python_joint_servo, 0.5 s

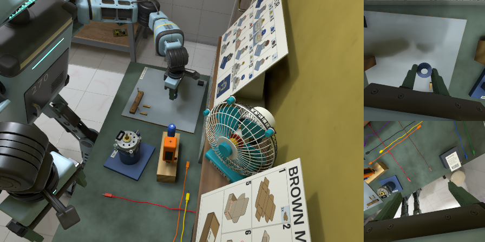R joints 150 52 -102 69 -74 116 -153, 499 -439 424, 0 -1 -100, -16 -99 1, 110. L joints 103 38 -85 91 83 -91 48, 536 207 103, 0 1 -100, -8 -100 -1, 34. Torso joints 454. Base. Camera 728 -528 943, -11 58 -81, 95 30 9
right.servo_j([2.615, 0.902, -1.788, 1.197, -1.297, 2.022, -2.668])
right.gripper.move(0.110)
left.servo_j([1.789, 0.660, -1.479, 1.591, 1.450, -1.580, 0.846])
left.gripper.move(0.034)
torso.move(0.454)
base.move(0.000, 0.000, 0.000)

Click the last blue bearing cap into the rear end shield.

left.servo_j([1.860, 0.404, -1.454, 1.605, 1.503, -1.665, 1.114])
left.gripper.move(0.024)
